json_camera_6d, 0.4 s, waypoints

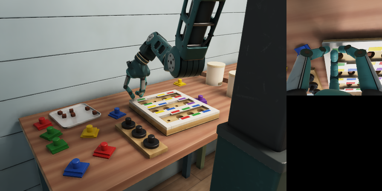R -22 1 949, -1 91 41, 100 2 -2, 19, tips 0 -22 152, 18 11 152, 9 -5 135. Base. Camera 411, 0 -93 -37
{"arm": {"position": [-0.022, 0.001, 0.949], "rotation": [0.029, -0.406, 0.914, 0.999, 0.024, -0.021], "gripper": 0.019, "thumb": [0.000, -0.022, 0.152], "index": [0.018, 0.011, 0.152], "middle": [0.009, -0.005, 0.135]}, "base": [0.000, 0.000, 0.000]}

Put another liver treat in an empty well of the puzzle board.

{"arm": {"position": [-0.165, 0.019, 0.920], "rotation": [0.079, -0.447, 0.891, 0.996, 0.068, -0.055], "gripper": 0.019, "thumb": [0.000, -0.022, 0.152], "index": [0.018, 0.011, 0.152], "middle": [0.009, -0.005, 0.135]}, "base": [0.000, 0.000, 0.000]}
